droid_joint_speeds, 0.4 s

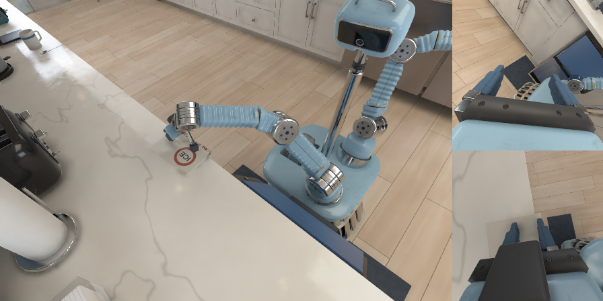R joints 5 -27 -101 47 -54 86 54, -409 -549 930, -63 2 -78, 0 100 3, 40. L joints -14 -14 -23 87 26 89 127, 381 294 964, 35 -73 -59, -74 -60 30, 94. Torso joints 252. Camera 224 -837 1591, -49 41 -76, 71 70 -8

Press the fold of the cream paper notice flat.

[-0.48, -0.05, -0.20, -0.21, -0.29, 0.00, 0.12, 0.57, 0.00, 0.00, 0.00, 0.00, 0.00, 0.00, 0.00, 0.00, 0.000]
